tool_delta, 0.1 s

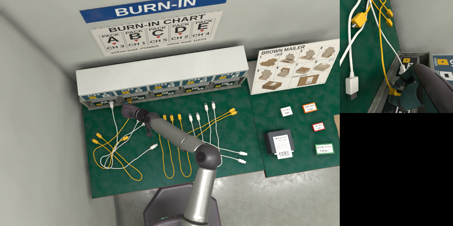R -205 1517 328, -10 75 65, -99 0 -15, 5, tips 15 31 125, 16 57 126, 7 45 65, -10 42 57, -21 42 52. Base. Camera 1581, 0 98 19, 100 0 0

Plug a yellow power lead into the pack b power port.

R496498503500500499495t500511497i502489496m500500500r499500499l500500500 B500500500
